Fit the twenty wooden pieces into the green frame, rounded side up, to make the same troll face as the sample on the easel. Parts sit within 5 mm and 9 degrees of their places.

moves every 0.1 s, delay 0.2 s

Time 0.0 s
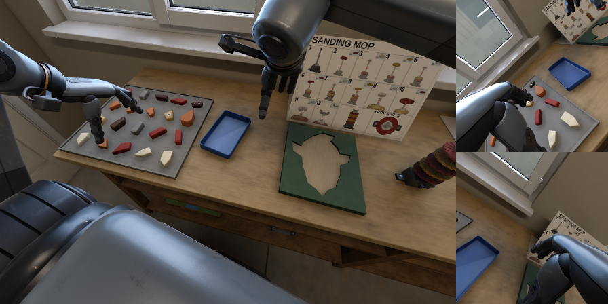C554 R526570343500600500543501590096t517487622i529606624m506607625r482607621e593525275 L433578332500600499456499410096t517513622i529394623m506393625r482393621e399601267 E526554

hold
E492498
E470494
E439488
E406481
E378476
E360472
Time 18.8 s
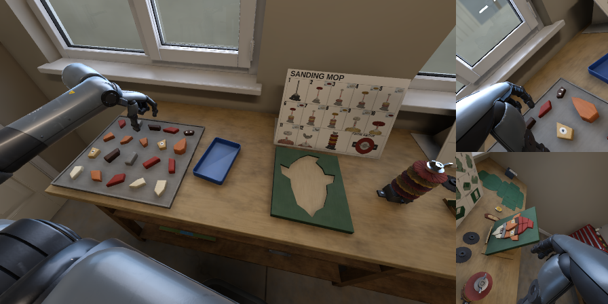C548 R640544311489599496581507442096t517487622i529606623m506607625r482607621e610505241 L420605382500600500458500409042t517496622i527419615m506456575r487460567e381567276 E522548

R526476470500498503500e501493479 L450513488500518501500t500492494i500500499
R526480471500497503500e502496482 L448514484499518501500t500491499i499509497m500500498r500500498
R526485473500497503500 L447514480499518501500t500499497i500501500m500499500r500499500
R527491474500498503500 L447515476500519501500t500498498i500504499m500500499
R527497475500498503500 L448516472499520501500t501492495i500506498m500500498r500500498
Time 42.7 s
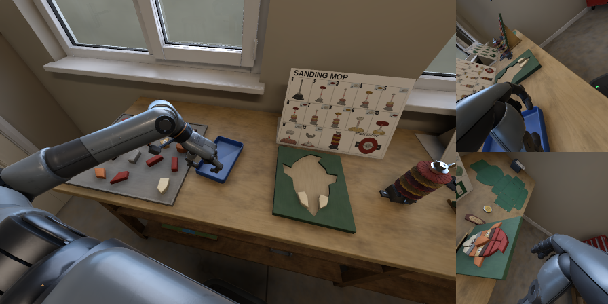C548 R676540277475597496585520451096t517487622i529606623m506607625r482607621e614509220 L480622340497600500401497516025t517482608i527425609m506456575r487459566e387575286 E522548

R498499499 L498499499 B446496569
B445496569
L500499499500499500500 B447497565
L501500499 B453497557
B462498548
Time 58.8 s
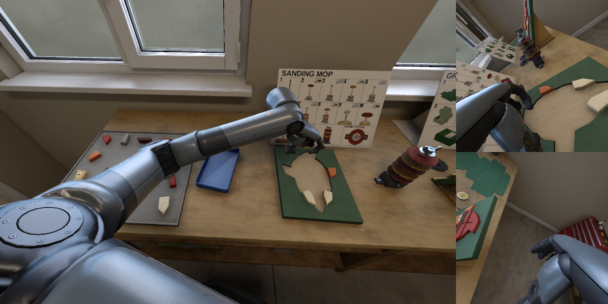C548 R676539277475597497585520451096t517487622i529606623m506607625r482607621e616509221 L556616355500600500401500485026t517483607i527425609m506456575r487460566e450588323 E522548

L437498512499494501500
L437498512499494501500
L437498512499494501500
L437499513499494500500
L437499513500494500500
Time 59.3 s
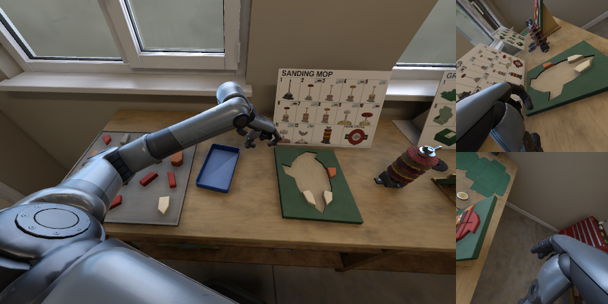C548 R676539277475597497585520451096t517487622i529606623m506607625r482607621e616509221 L522615361499600499404499473026t517483607i527425609m506456575r487460566e423588316 E522548

L437499513500494501500
L438499513499494501500
L438500513499494501500
L438500513500494501500
L438500513500494500500
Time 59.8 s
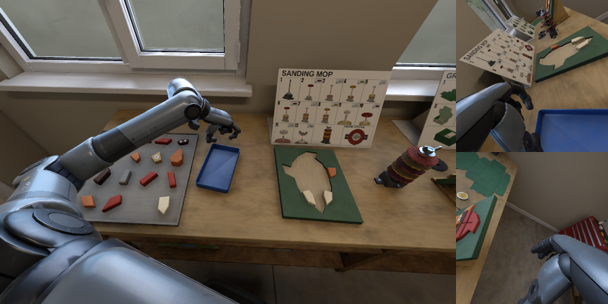C548 R676539277475597497585520451096t517487622i529606623m506607625r482607621e616509221 L488614368499600499407499462026t517483607i527425609m506456575r487460566e401581303 E522548

L438500513499494500500
L438500514499494501500
L438501514500494501500e485488481
L438501513500494501500
L438501513500493501500
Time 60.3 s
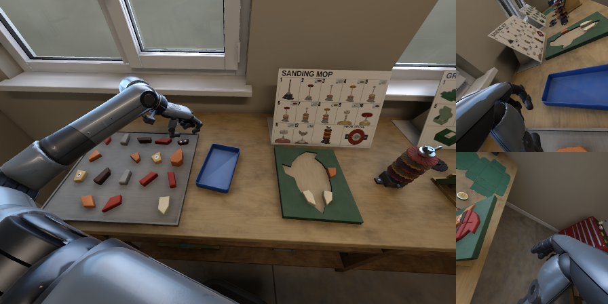C548 R676539277475597497585520451096t517487622i529606623m506607625r482607621e616509221 L454614376500600499412499452026t517483607i527425609m506456575r487460566e389575290 E522548

L438502513499493501500
L438502512499494501500
L438502512500494501500
L438503512500493501500
L438503512500493501500
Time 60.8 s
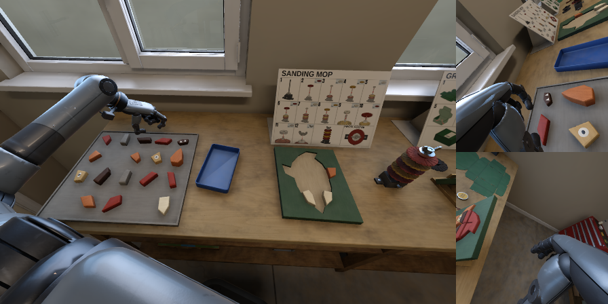C548 R676539277475597497585520451096t517487622i529606623m506607625r482607621e616509221 L420615383500600498419499442026t517483607i527425609m506456575r487460566e386573285 E522548

L438504512500493500500e501493508
L438506511500493501500
L439509511500493501500
L442515510500493501500
L447520510500493501500
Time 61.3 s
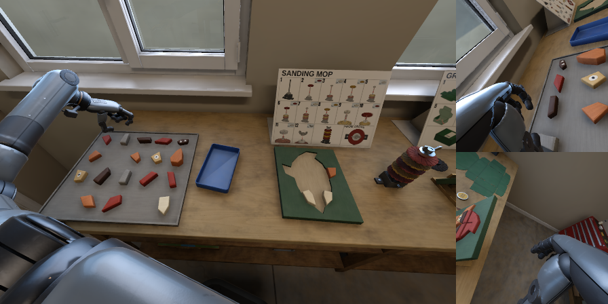C548 R676539277476597497585520451096t517487622i529606623m506607625r482607621e616509221 L387618389500600498427498432026t517483607i527425609m506456575r487460566e388571290 E522548

L460525508500494501500
L475526505
L488520502
L496510501500499502500
L500504501500499501500
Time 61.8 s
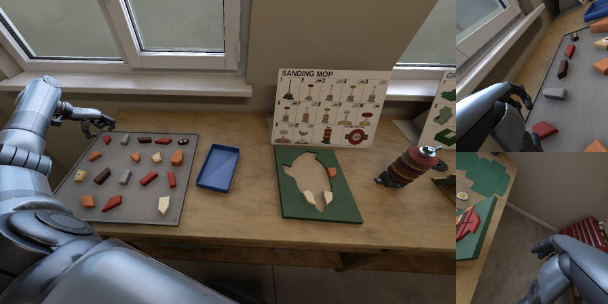C548 R676539277476597497585520451096t517487622i529606623m506607625r482607621e616509220 L368630392500600498433499426026t517483607i527425609m506456575r487460566e397570304 E522548

hold
hold
hold
L500508501t500495500i499505500
L501515501
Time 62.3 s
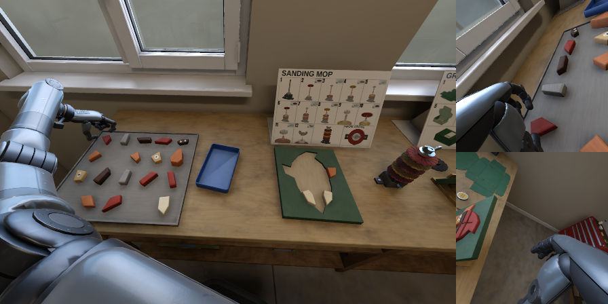C548 R676539277476597497585520451096t517487622i529606623m506607625r482607621e616509221 L368631392499600498433498426026t517483607i527425609m506456575r487460566e397571304 E522548

L501517501
L500515500i499505500
L500509500t500498500
Li499505500
Lt500497500i499505500
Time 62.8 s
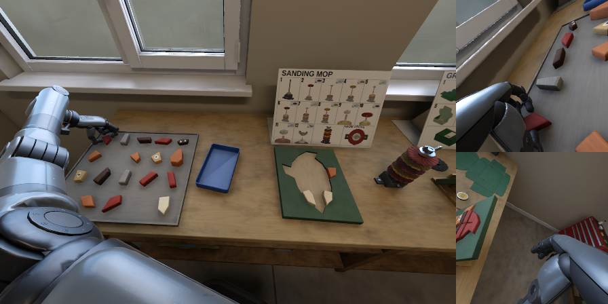C548 R676539277476597497585520451096t517487622i529606623m506607625r482607621e616509221 L368638392499600498433498426017t517477607i526432609m506456575r487460566e402571309 E522548

Lt500497500
Lt500496500i499505500
Lt500499499i500501499
Lt501497499i500503498m500500497r500500498
Lt501496498i500504497r500500497
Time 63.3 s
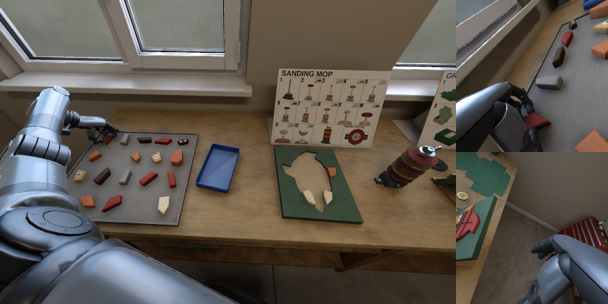C548 R676539277476597497585520451096t517487622i529606623m506607625r482607621e616509221 L368638393499600498433498426012t517475608i525436609m506456575r487460566e402571310 E522548

Lm500500497
Lt500496499i499507498m500500497r500500497
Lm500500497r500500497
Lm500500497
Lm500500497r500500497
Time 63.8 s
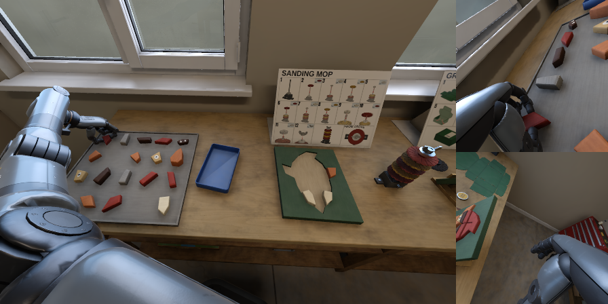C548 R676539277476597497585520451096t517487622i529606623m506607625r482607621e616509221 L368638393499600498433498426011t517473607i526436609m506456570r487460562e402571310 E522548

L500498500
L500494500m500500497r500499497
L500483500
L503472499m500500497r500499498
L513468498500498500500
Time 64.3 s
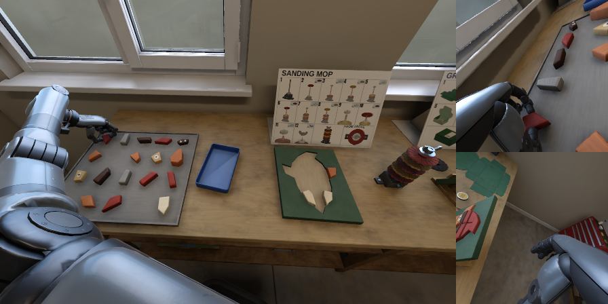C548 R676539277476597496585520451096t517487622i529606623m506607625r482607621e616509220 L368635392499600498433498426011t517473608i525436610m506456566r487459558e399571307 E522548

L525469496500497500500
L540476494501497500500t501496499m500499499r500499499e475499462
L552484493501496499500
L560492492500495499500
L563495492500494499500
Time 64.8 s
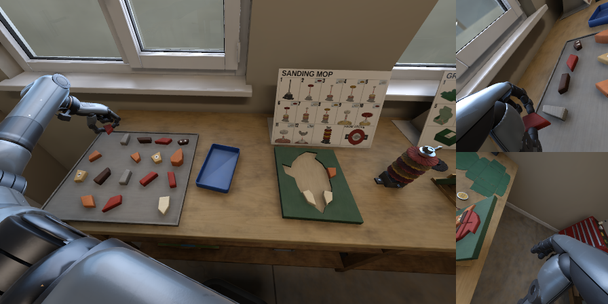C548 R676539277476597497585520451096t517487622i529606623m506607625r482607621e616509221 L384621390498600498438498422011t517473608i525436610m506455563r486458557e387571288 E522548

L564497492501494499500
L564498492501494499500
L564499491500494499500
L563499491500494499500
L563499492500494499500
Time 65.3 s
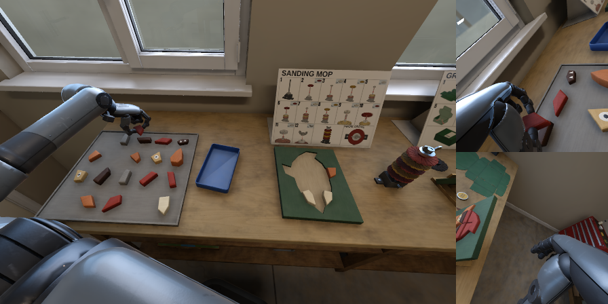C548 R676539277476597497585520451096t517487622i529606623m506607625r482607621e616509221 L419620386498600499447498415011t517473608i525436610m506455563r486457557e384572280 E522548

L564500492500494499500
L563499491501493499500
L563499491501493500500
L563500491500494500500
L563500492500494499500
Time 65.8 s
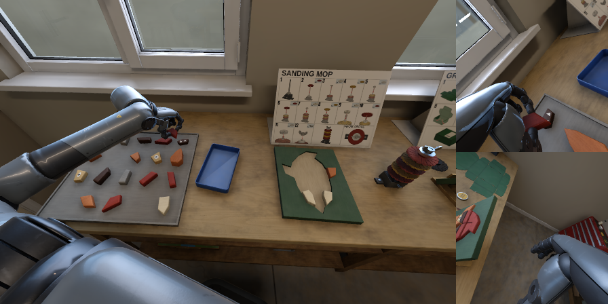C548 R676539277476597497585520451096t517487622i529606623m506607625r482607621e616509221 L453619381498600500458499409011t517473608i525436610m506455563r486457557e388576288 E522548

L563500492500493499500
L563500491500493499500
L562500491500494499500
L562500491500494499500
L563500492500493500500
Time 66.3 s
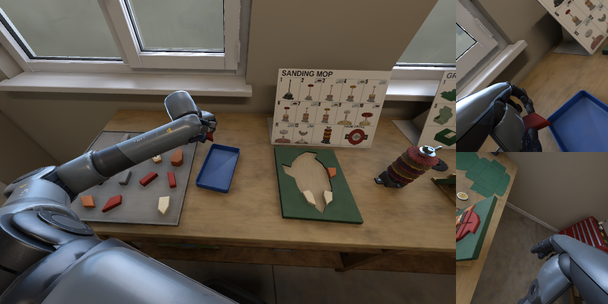C548 R676539277476597497585520451096t517487622i529606623m506607625r482607621e616509221 L487619376498600499470499405011t517473608i525436610m506455563r486457557e406588303 E522548

L563501492500493500500
L563501491500494500500
L563501491501494500500
L563500491501494499500
L563501491500494499500
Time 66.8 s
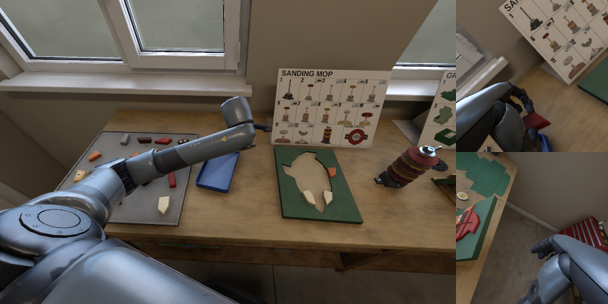C548 R676539277476597497585520451096t517487622i529606623m506607625r482607621e616509221 L522620371498600500482500402011t517473608i525436610m506455563r486457557e436595316 E522548

L563501491500494500500e560493508
L563502490500493500500e561488504
L563503490500493499500
L562505491500494499500
L559509491500494499500
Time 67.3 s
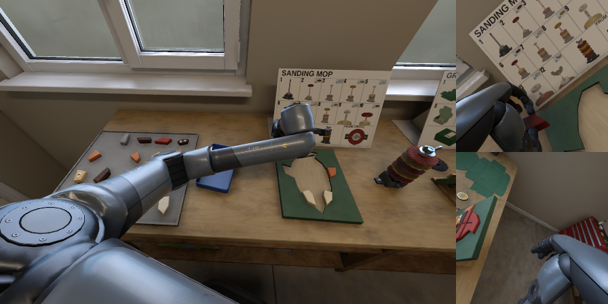C548 R676539277476597497585520451096t517487622i529606623m506607625r482607621e616509220 L556620366498600500495500400011t516474608i525437609m506455563r486457556e470591318 E522548

L554514492500495499500
L540520493500496499500e541483484
L524523496e525486491
L511518499500499499500e511491497
L502511501t502496498i499506496e503497501
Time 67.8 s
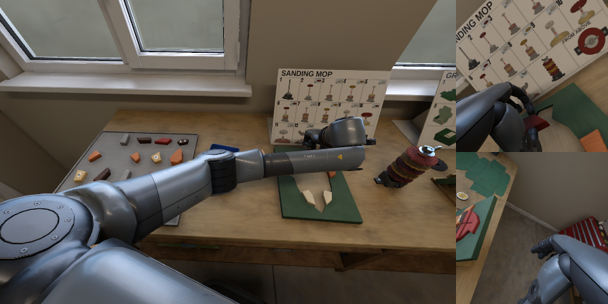C548 R676540277476597497585520451096t517487622i529606623m506607625r482607621e615509221 L581629362498600500503501400011t516474608i525437609m506455563r486457556e495581310 E522548

L499506501e499500502
hold
hold
hold
L500500500500502497500
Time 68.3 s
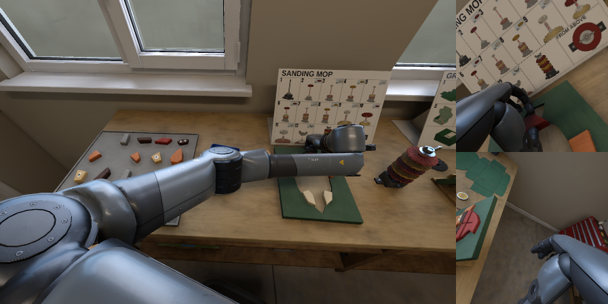C548 R676539277476597497585520451096t517487622i529606623m506607625r482607621e616509221 L582632362498600500504500400011t517474608i525436609m506455563r486457556e496580310 E522548

L501501501500505493500
L501502501499505493500
L500503501499503497500
L500504500
L500505499
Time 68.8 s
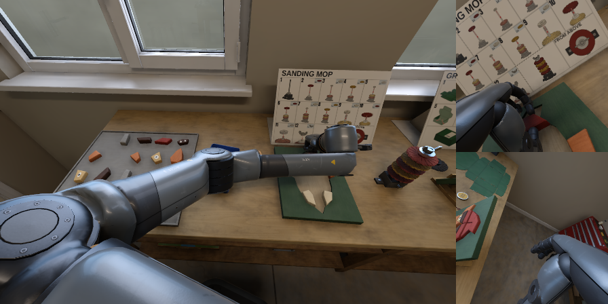C548 R676539277476597497585520451096t517487622i529606623m506607625r482607621e616509221 L583632362506600499498499400011t517474608i525436609m506455563r486457556e491583312 E522548

L500505499
L499505500
L499505500
L500505501
L501504501
